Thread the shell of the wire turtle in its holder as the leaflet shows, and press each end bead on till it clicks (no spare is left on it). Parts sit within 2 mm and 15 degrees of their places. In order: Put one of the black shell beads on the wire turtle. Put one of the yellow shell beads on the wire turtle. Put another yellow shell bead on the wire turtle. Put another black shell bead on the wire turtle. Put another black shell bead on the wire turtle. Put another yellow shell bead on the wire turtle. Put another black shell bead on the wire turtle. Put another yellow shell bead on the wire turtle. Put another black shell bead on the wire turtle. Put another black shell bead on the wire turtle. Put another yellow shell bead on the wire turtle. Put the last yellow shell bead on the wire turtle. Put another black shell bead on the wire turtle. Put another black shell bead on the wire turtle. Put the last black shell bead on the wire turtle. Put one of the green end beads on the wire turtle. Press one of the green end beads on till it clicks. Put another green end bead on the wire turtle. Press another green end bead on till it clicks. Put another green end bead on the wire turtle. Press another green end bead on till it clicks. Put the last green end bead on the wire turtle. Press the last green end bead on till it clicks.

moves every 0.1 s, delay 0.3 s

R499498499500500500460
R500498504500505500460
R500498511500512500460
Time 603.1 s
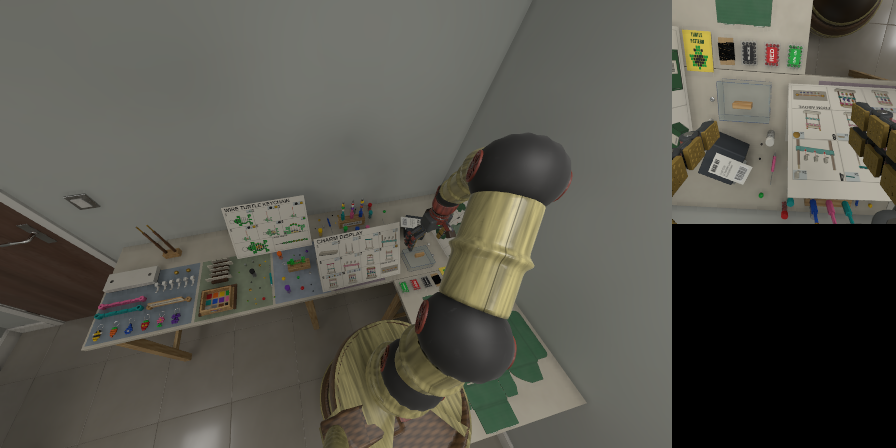C552 R588696380500600500406500466132e559551312

R501499521500521500500
R501500529500528500460
R501502536501534500460
R501504540501538500460
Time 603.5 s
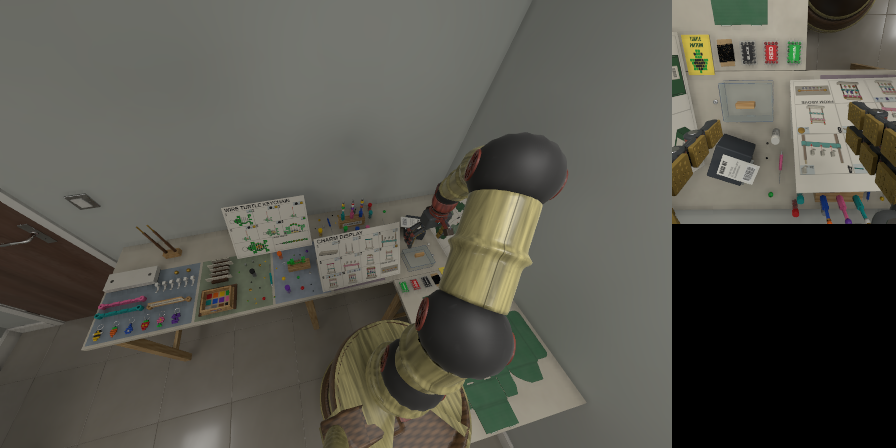C552 R589695383500600499403500477124e560552314

R501507541501540500460
R502511542501540500460
R501517542501540500460
R501523542501541500460
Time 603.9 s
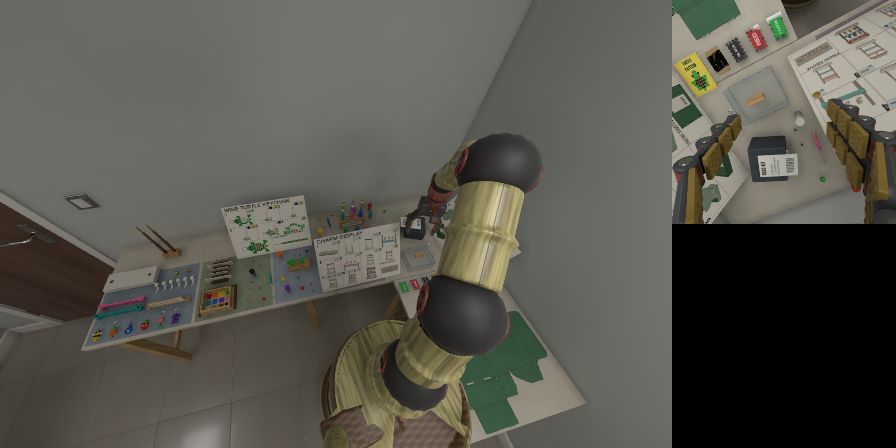C552 R589697398500600499403500526088e561558323

R501531542501541500460
R502539541501539500460
R501548536501535500500
R501553531501531499500
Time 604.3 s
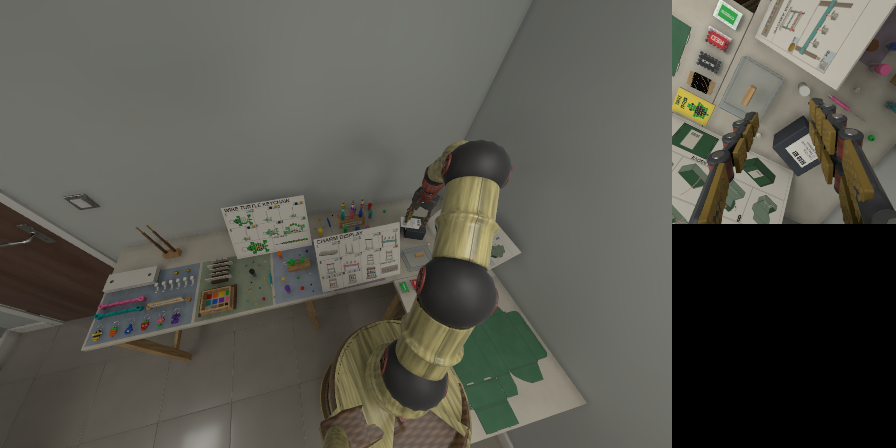C552 R590706416500600499433500574052e563569336

R501555524501525499500
R501552519502520499500
R500547513502515500500
R500541509502511500500
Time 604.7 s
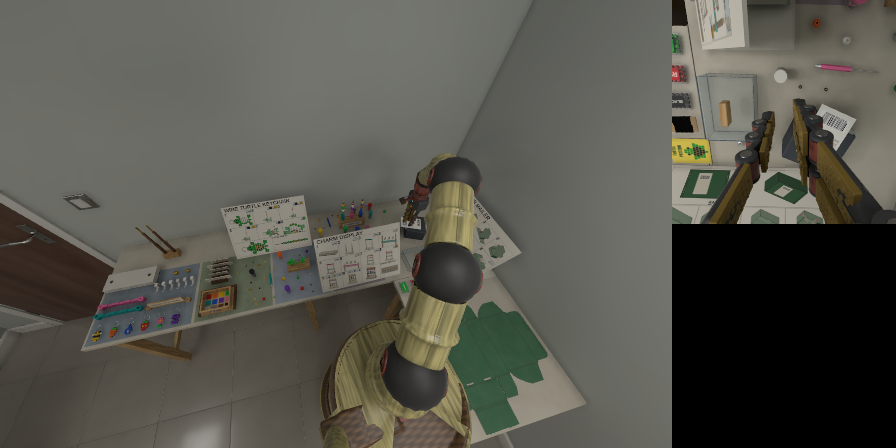C553 R591726430500600498475502597017e566588350

R500533506502507500500
R500522503502504499500
R500511501
R499503499
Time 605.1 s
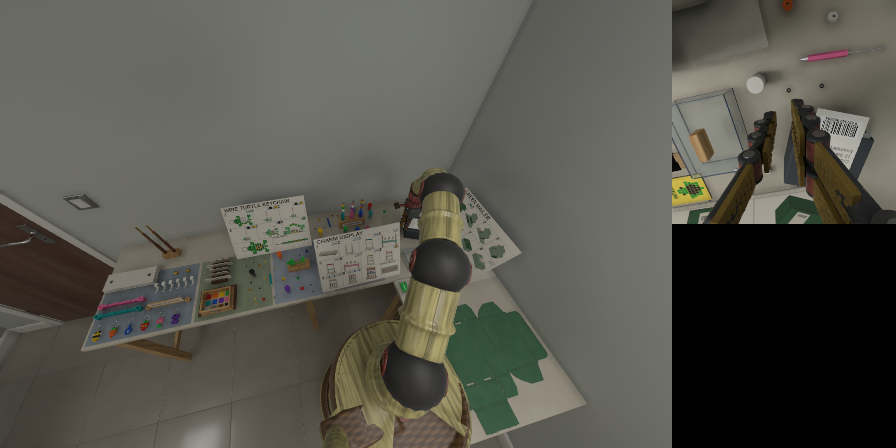C553 R591745436499600499495501600016e568606358

hold
hold
R500498499500500500500
hold
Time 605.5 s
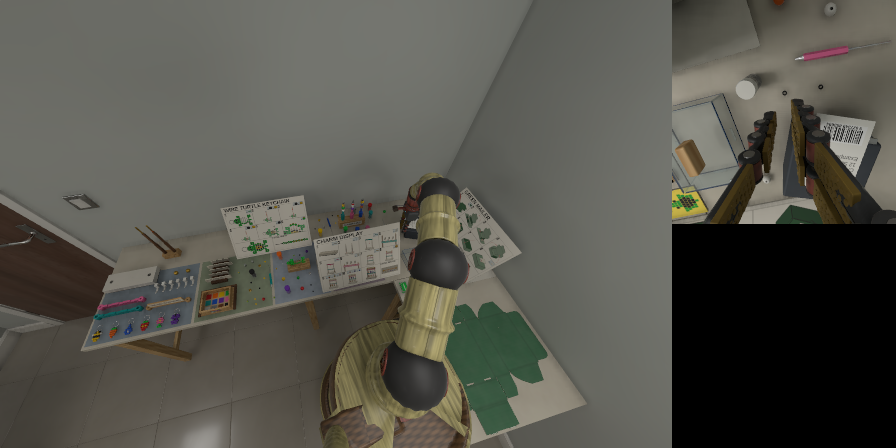C553 R591750437500600500498500600016e568611360

hold
hold
hold
R499497497
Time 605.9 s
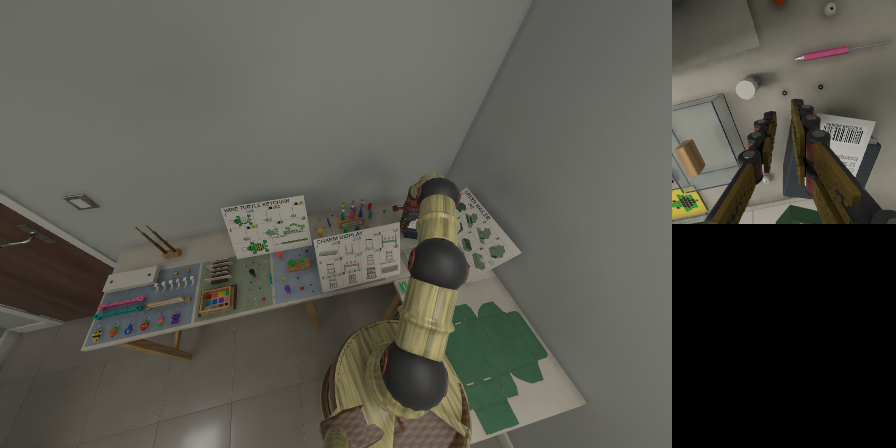C553 R591750437500600500498500600016e568612360

R499496497
R499496497
hold
R499498498
hold
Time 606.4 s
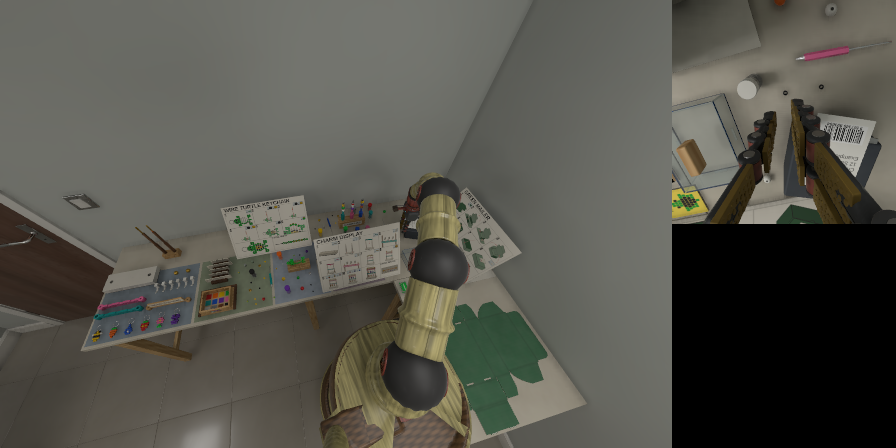C553 R591750437500600500498500600016e568611360

hold
R499499499
R499501500
R499510500
R500523499
R500533498
R500535499
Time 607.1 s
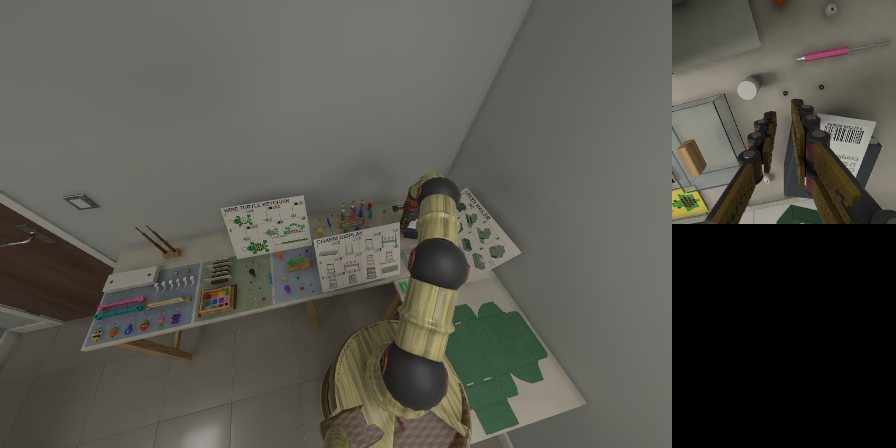C553 R591750437500600500498500600016e568611360

R499533500
R499533498
R499527498
R499516498
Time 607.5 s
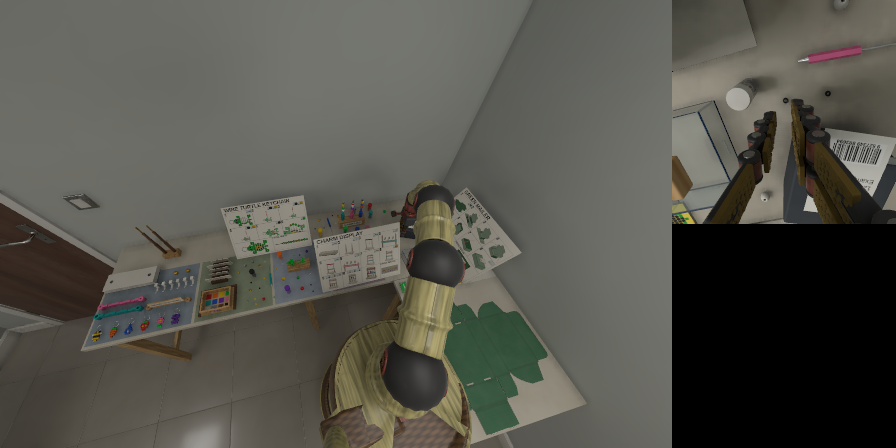C553 R591762437500600499498501600016e569621362

R499505499
hold
hold
R500499499
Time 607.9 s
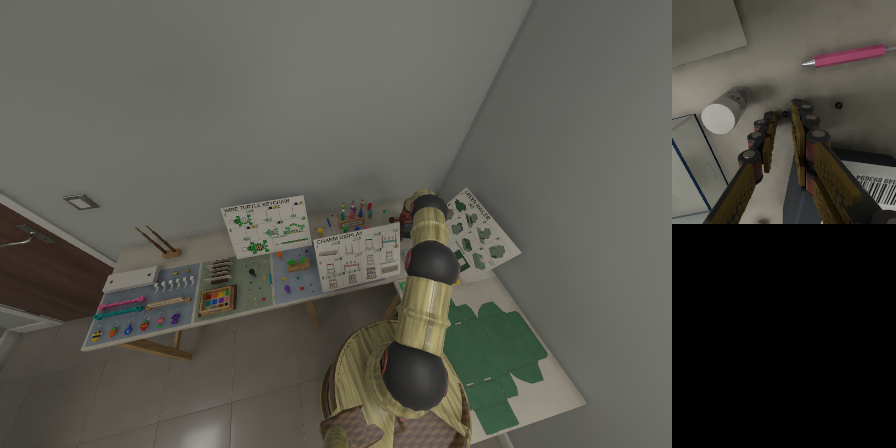C553 R591774437500600500498500600016e569631363

R500497500
R501497500
hold
R500499497
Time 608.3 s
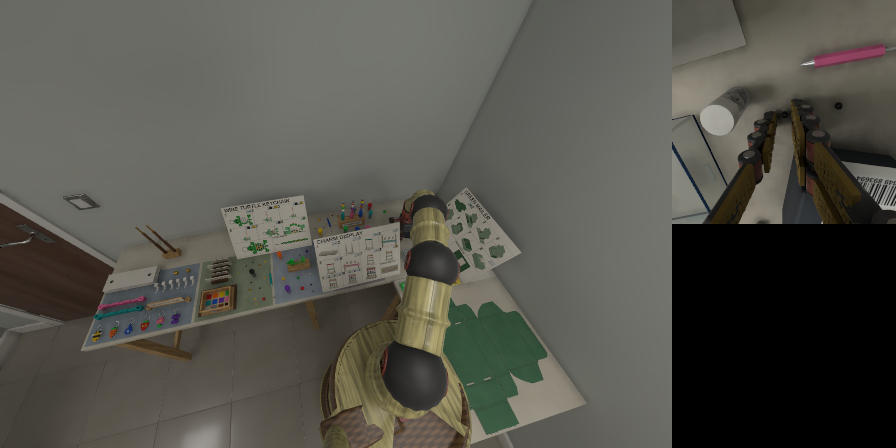C552 R591774437500600500498500600016e569631364

R499500496500500500492
R499500496500500500490
R499500497
hold
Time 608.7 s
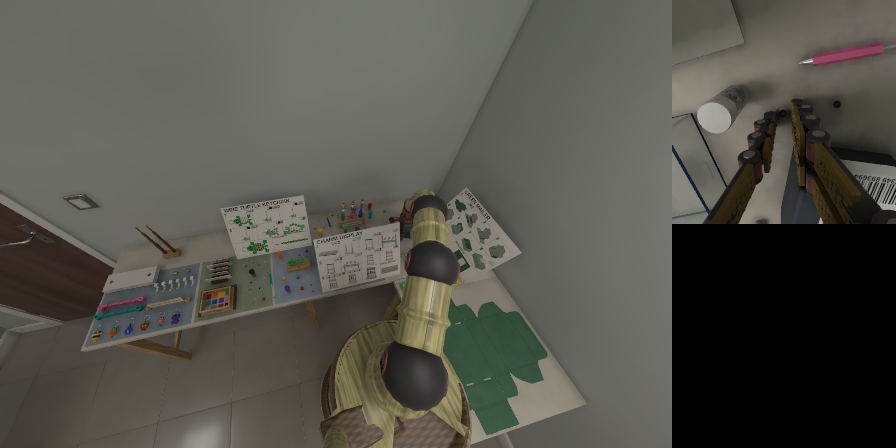C553 R592774437500600500498500600016e569631364

hold
hold
hold
hold
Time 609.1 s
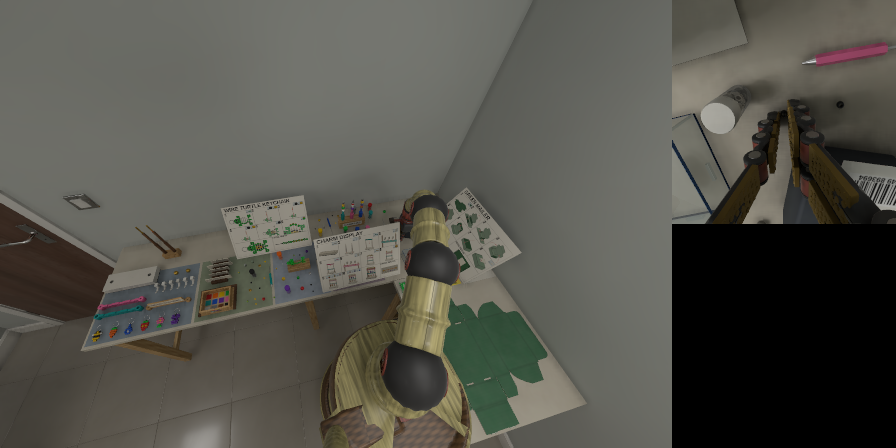C552 R592774437500600500498500600008e569632364

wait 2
R499476499
R499454499
R499440500
R496446496500499500500
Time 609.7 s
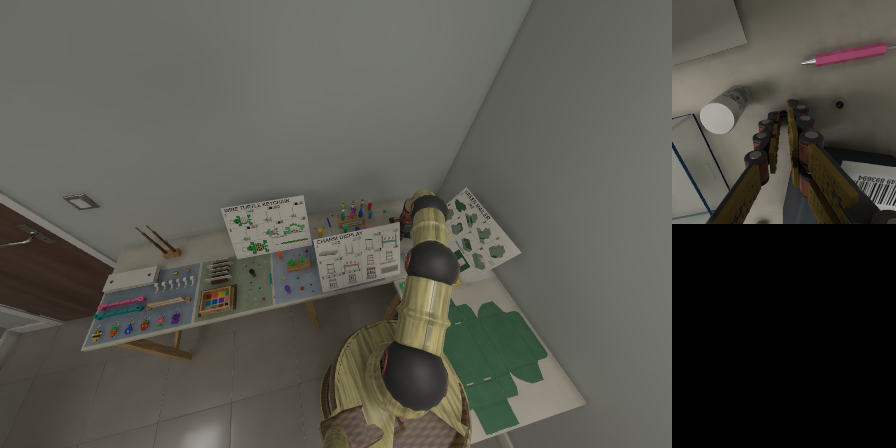C552 R592774437500600500498500600007e569632364

R492446496500498500500
R487444496499496500500
R479440494499493500500
R471438491499490500500
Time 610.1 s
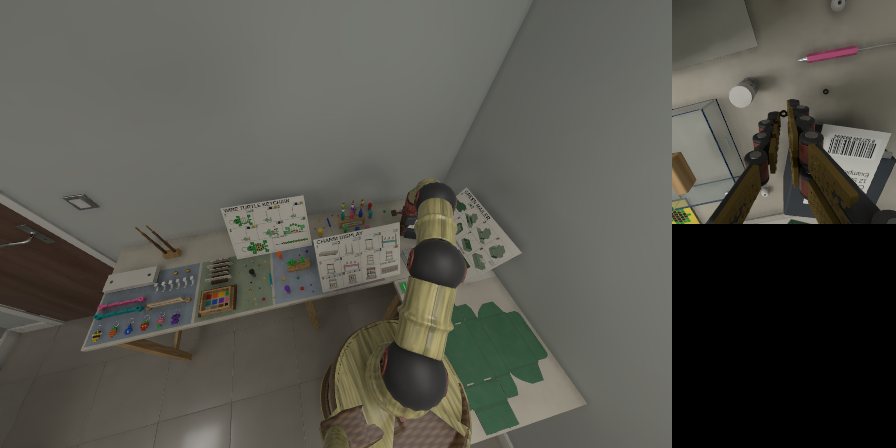C553 R591755436500600501497499600007e568615361

R462439487499488501500
R455444483499485501500
R450452480499483500500
R446458478499481500500
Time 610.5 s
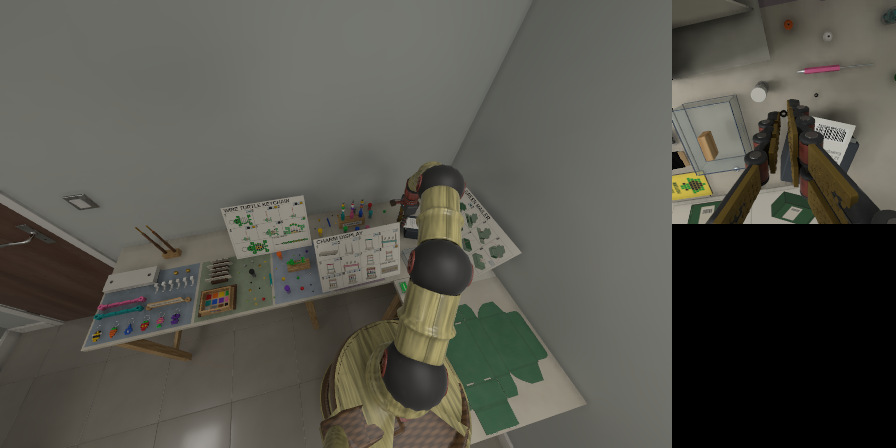C553 R583733434501600501488499599007e562595355

R442465476499480500500
R440470474499479501500
R439475470499478501500
R439478468499478501500
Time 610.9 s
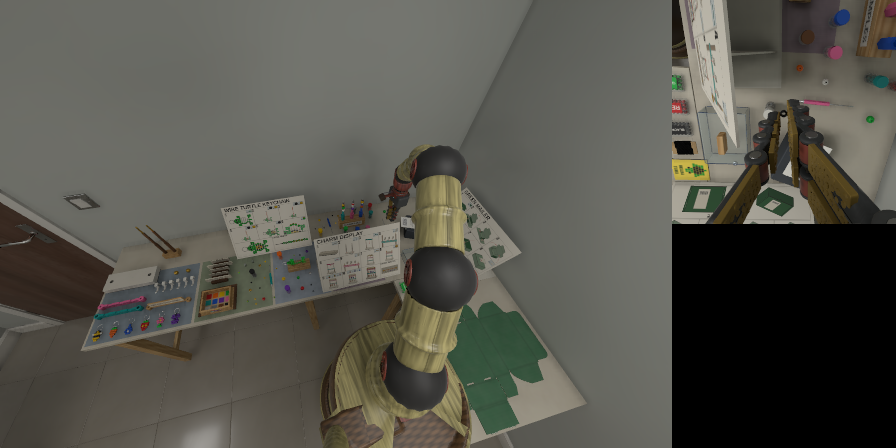C552 R565713428501600501466499594007e551577346

R439482466499477500500
R439486464499477500500
R439489462499477501500
R441491460499476501500
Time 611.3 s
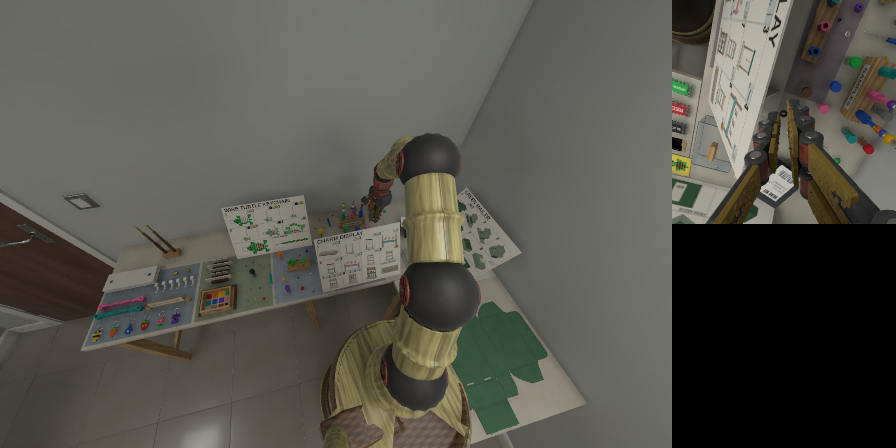C552 R541703417500600501440499580007e540565336

R443494457499476501500
R444495456499476501500
R445497454499477501500
R446498453499477501500
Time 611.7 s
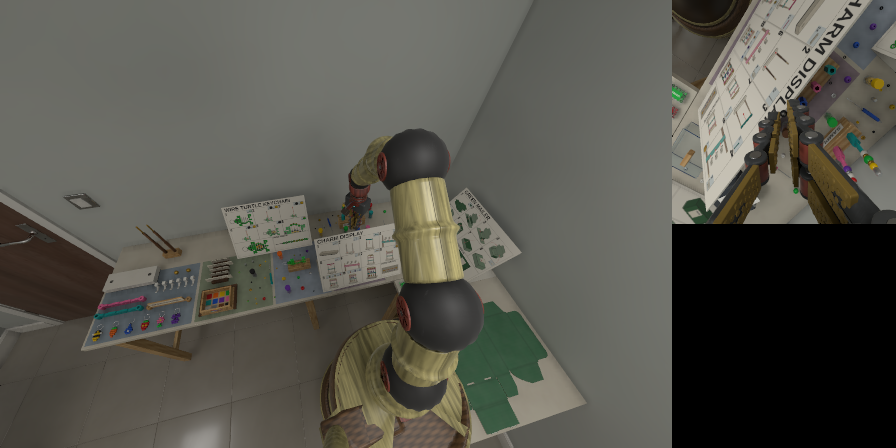C552 R517699402501600501418500557007e529558326

R448500451499477501500
R451501451499477501500
R455502452499478501500
R460502455499480501500
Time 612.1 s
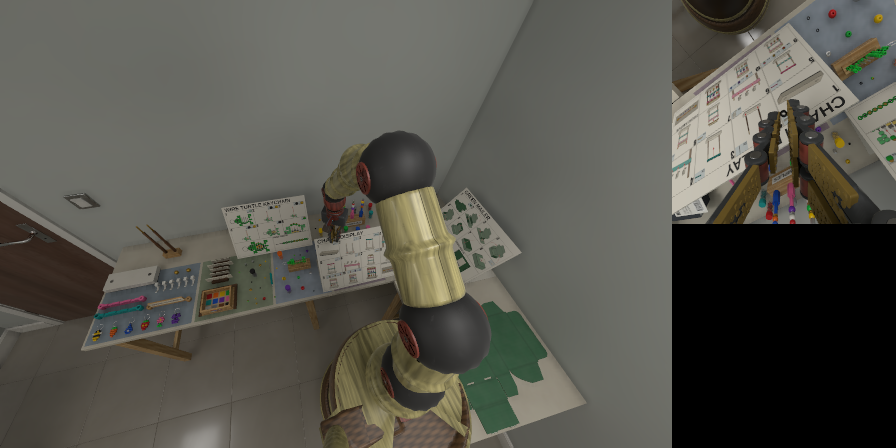C552 R495698385501600501404500528007e520553316

R466501459499483501500
R472501465499485501500
R480501473499489501500
R487500482499492501500
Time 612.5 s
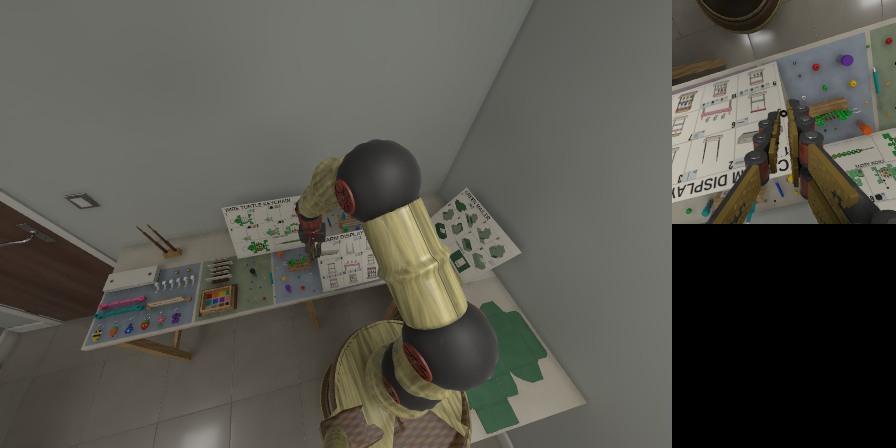C552 R477699366501600501400501498007e513551307

R494499491
hold
hold
hold
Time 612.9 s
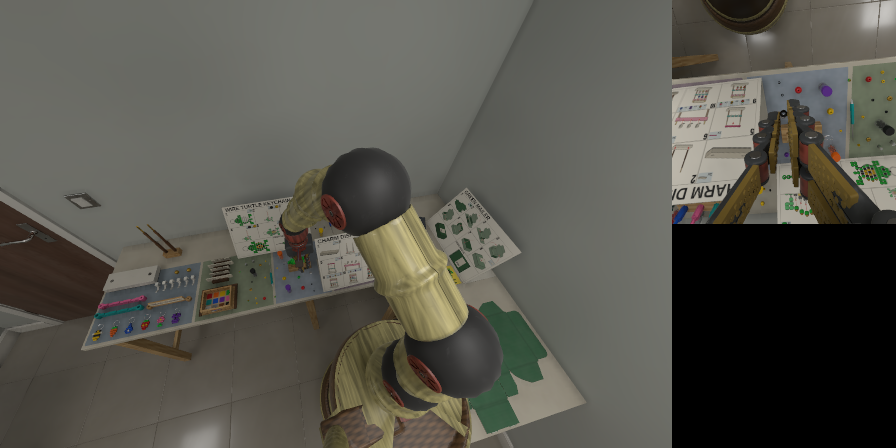C552 R468700355501600500402501482007e509550303

R501498499
hold
hold
R503499500
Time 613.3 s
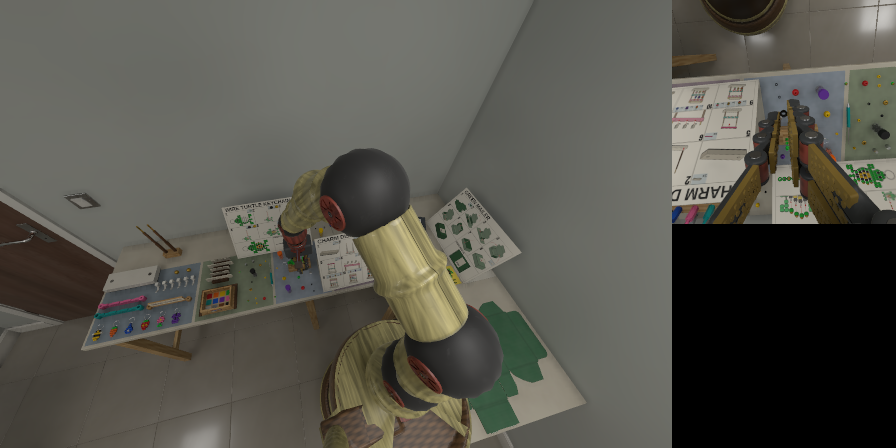C552 R467700354500600500402500481007e509550302

hold
hold
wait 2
B504502500
B511506500
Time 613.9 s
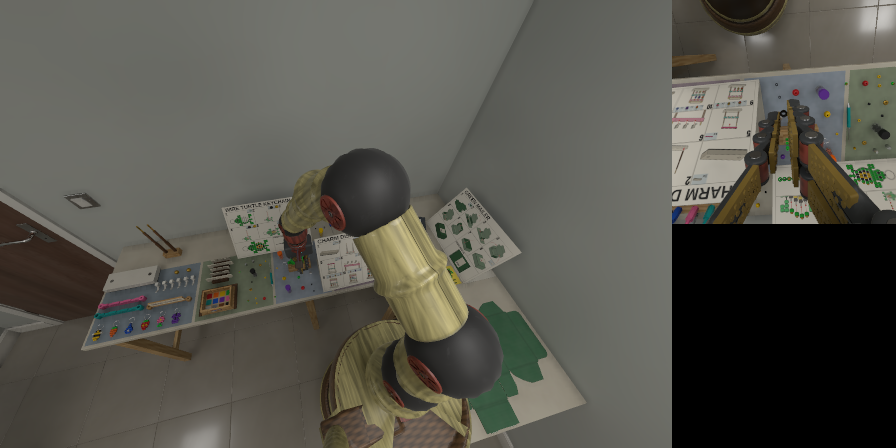C552 R467700355500600500402500481007e509550302

B519511500
B525515500
B531519500
B536522500
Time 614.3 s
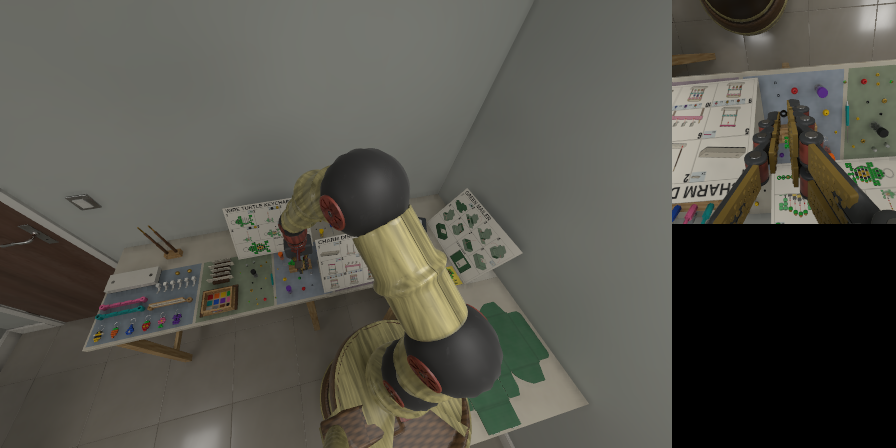C552 R466700356500600500402500481007e508550303

B539523500
B539523501
B538523501
B535521500
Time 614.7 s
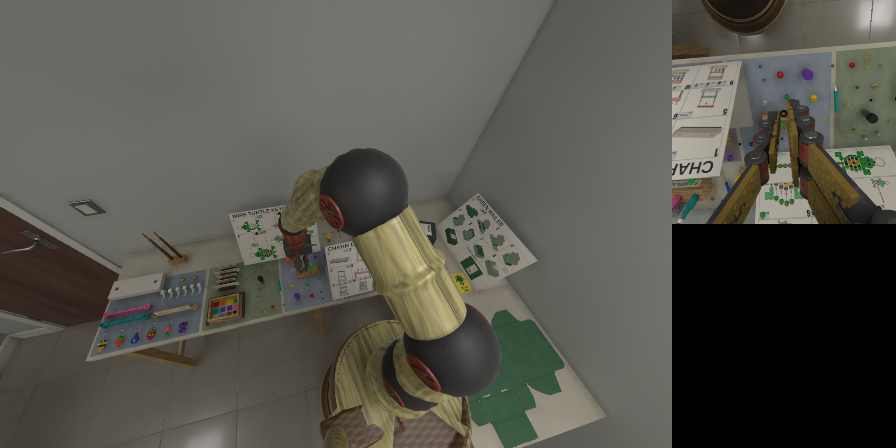C552 R467701355500600500402500481007e510550301

B531518500
B525514500
B518510500
B510506500
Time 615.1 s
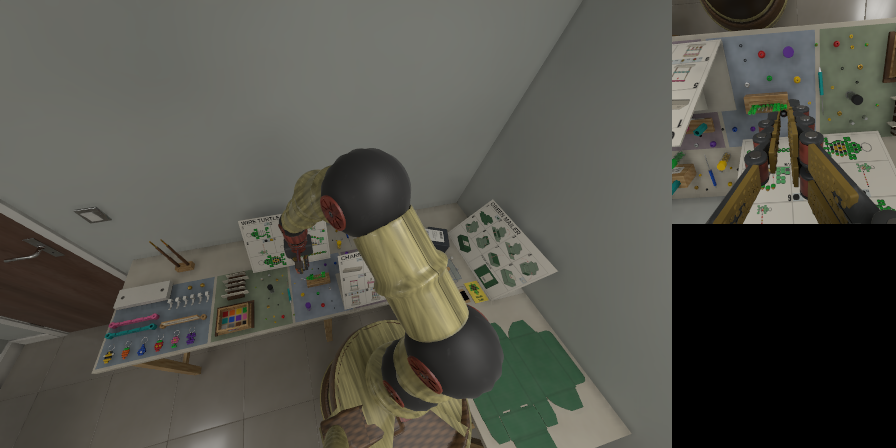C552 R468700354500600500402500481007e511550300

hold
hold
hold
hold
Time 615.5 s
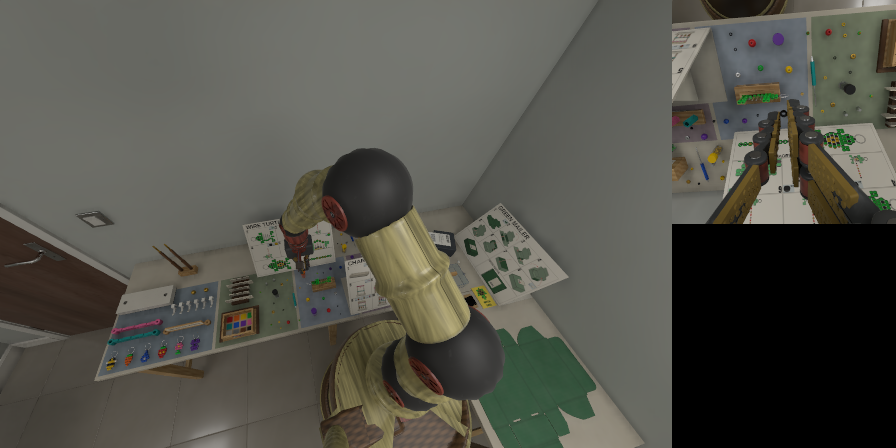C552 R468700354500600500402500481007e511550300

hold
hold
hold
hold
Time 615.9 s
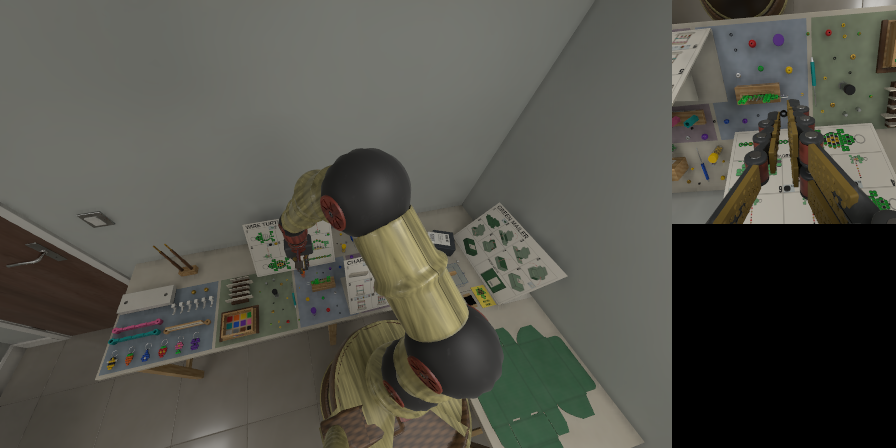C552 R467700355500600500402500481007e509550303

R504505501500507500500
R506513503500515500500
R508522506500523500500
R510527508500529500500
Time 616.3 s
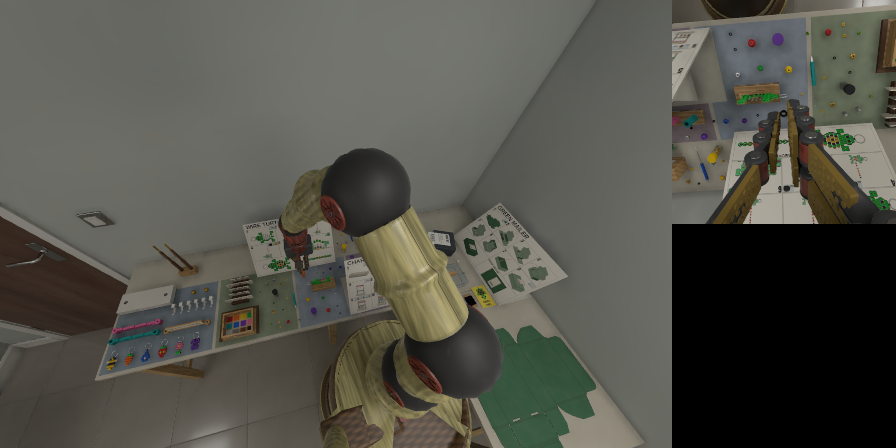C552 R467700355500600500402500481007e509550302

R512532509500534500500
R513535509501537500500
R513536509501538500500
R513536509501538501500
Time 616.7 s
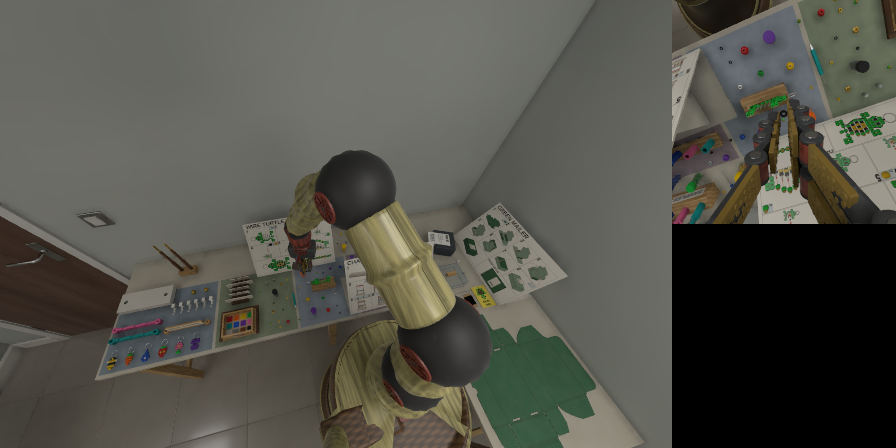C552 R470710358500600499401501516007e506555308

R513536509501538501500
R513536509501538500500
R512534509501536500500
R511532508501533500500
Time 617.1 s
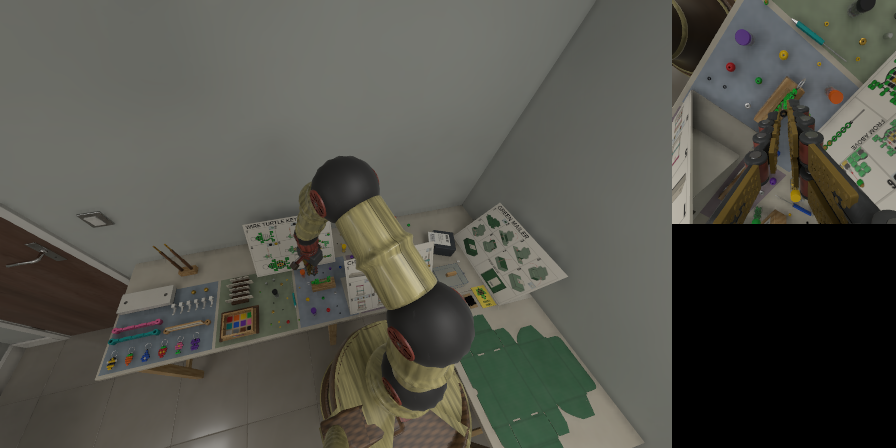C552 R475726361500600499423501564007e504564318

R510528507501529500500
R509523506501525500500
R507517504501518500500
R505512502501512500500
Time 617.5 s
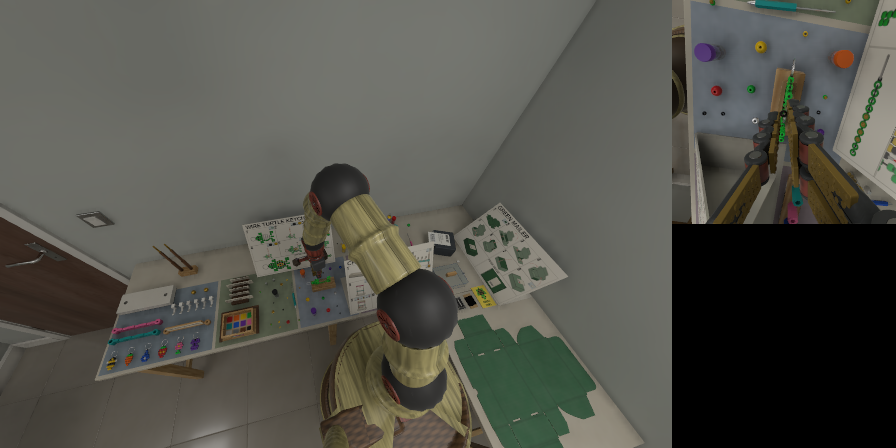C552 R479740365500600499462501593007e502574327

R503505500501506501500
hold
R501498500500500500500
hold
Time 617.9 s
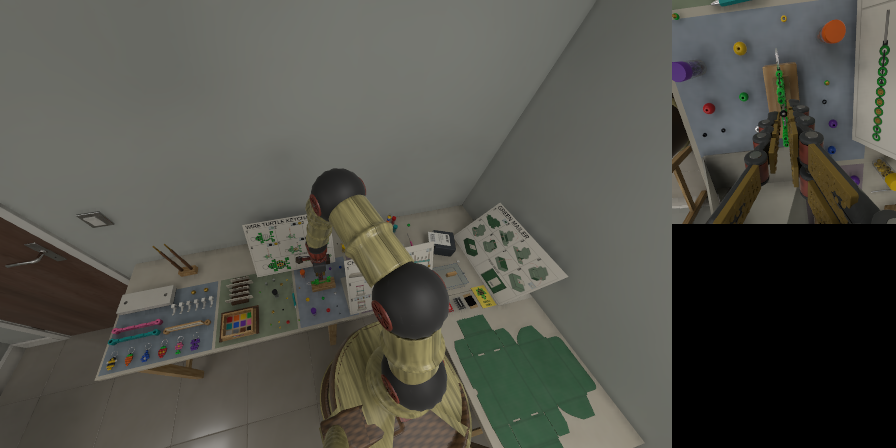C552 R481748367500600500485500599007e501581331

hold
hold
hold
R502505499
